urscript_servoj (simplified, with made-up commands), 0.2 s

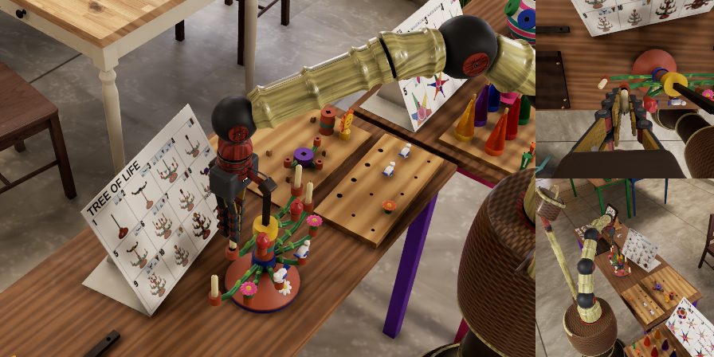R joints -56 35 18 58 0 68 47, 444 617 293, 0 0 -100, 16 -99 0, 11. Torso joints 271. Base. Camera -285 1311 1387, 49 -53 -69, -71 -71 4
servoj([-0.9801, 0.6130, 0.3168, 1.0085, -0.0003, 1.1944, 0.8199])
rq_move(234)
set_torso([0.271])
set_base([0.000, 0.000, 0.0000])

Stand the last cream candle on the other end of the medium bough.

servoj([-0.9807, 0.6155, 0.3208, 1.0100, -0.0057, 1.1833, 0.8225])
rq_move(241)
set_base([0.000, 0.000, 0.0001])
